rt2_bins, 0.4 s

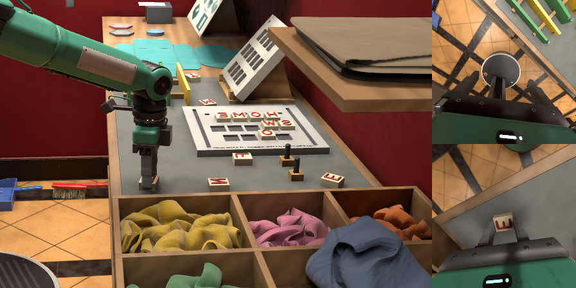R 320 -588 32, 0 0 -100, 59 80 0, 41. L 358 83 284, 0 0 -100, 17 -99 0, 110. Base. Camera -250 -1805 636, 48 80 -37, 87 -50 4

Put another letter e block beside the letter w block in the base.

0 134 130 153 128 128 129 183 128 128 128 128 128 128 0 128 128 128
